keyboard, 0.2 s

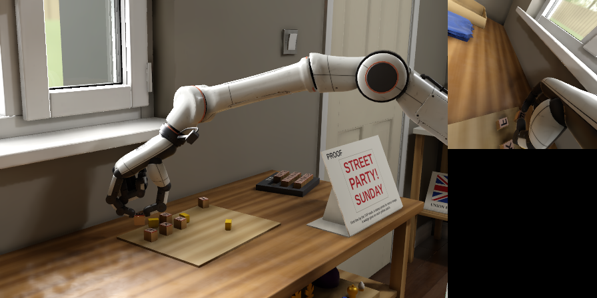R -191 417 1163, 1 100 0, -99 1 -13, 7, tips 24 46 155, 25 85 157, 9 64 89, -14 60 80, -31 59 73. Base. Camera 1218, 0 21 98, 100 -1 0

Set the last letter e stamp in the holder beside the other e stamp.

> d11 r2 w4 q2 x7
